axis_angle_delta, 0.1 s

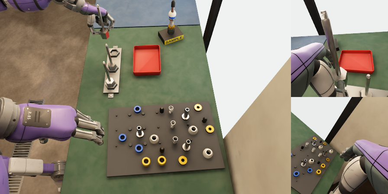R 417 -46 381, 0 0 -100, 100 0 0, 96, tips 15 -12 123, 21 106 124, 4 106 125, -13 107 122. L 484 482 178, 10 -34 -94, -95 -32 2, 16, tips 17 -25 107, 18 -67 108, 7 -45 62, -10 -42 56. Base. Camera 564 -236 806, 5 51 -86, 98 -17 -4

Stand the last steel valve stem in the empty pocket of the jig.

left position: 0.1 3.9 -3.9; rotation: -0.18 -0.52 0.83 1.8; gripper: 0.1; thumb: 0.1 -1.0 -0.4; index: 0.2 1.3 -0.6; middle: 0.0 0.0 0.0; ring: 0.0 0.0 0.0
base: 0.0 0.0 0.0
